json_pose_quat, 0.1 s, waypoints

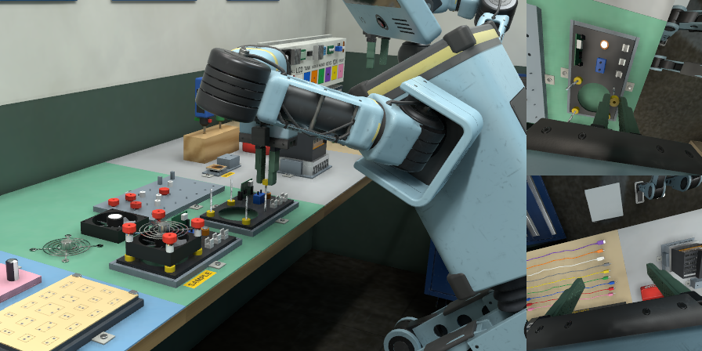R 376 -480 273, 0 0 -100, 0 100 0, 110. L 381 194 90, 0 1 -100, -100 1 0, 16. Base. Camera -185 1335 470, 43 -86 -28, -89 -46 4
{"right": {"position": [0.376, -0.480, 0.273], "rotation": [0.001, 0.000, 1.000, 0.000], "gripper": 0.110}, "left": {"position": [0.381, 0.194, 0.090], "rotation": [0.001, -0.704, 0.710, 0.004], "gripper": 0.016}, "base": [0.000, 0.000, 0.000]}

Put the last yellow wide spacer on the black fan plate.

{"left": {"position": [0.382, 0.194, 0.080], "rotation": [0.001, -0.704, 0.710, 0.003], "gripper": 0.000}}
